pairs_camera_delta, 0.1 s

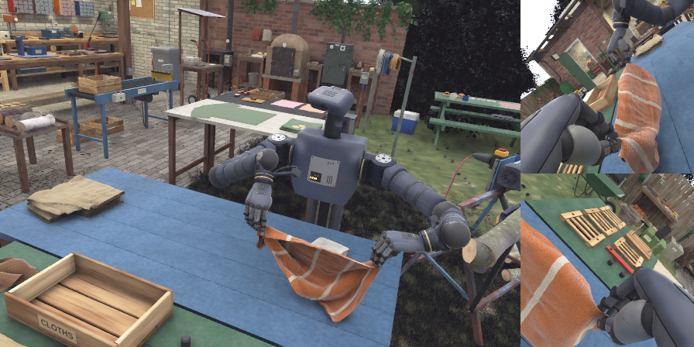R 3 170 1228, -10 95 30, -15 28 -95, 1, tips 13 37 124, 22 53 126, 3 53 127, -13 47 122, -28 49 109. L 336 248 1106, -54 75 38, 83 55 9, 0, tips 16 -40 125, 21 -54 127, 4 -46 125, -12 -47 122, -27 -49 109. Base. Camera 1621, 9 -92 -38

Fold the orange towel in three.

R: position x=-4 y=-17 z=-2 grip=-1 thumb thumb_x=+8 thumb_y=+42 thumb_z=-24 index index_x=-3 index_y=-26 index_z=-13 middle middle_x=+2 middle_y=-16 middle_z=-9 ring ring_x=+0 ring_y=+0 ring_z=+0 little little_x=+1 little_y=+0 little_z=+0 | L: position x=-1 y=-15 z=-3 rotation rx=-0.1 ry=+0.0 rz=+0.0 grip=+1 thumb thumb_x=+6 thumb_y=-45 thumb_z=-27 index index_x=-3 index_y=+28 index_z=-14 middle middle_x=+2 middle_y=+11 middle_z=-6 ring ring_x=+0 ring_y=+0 ring_z=+0 little little_x=+0 little_y=+0 little_z=+0 | base forward=+0 left=+0 turn_left=+0.0
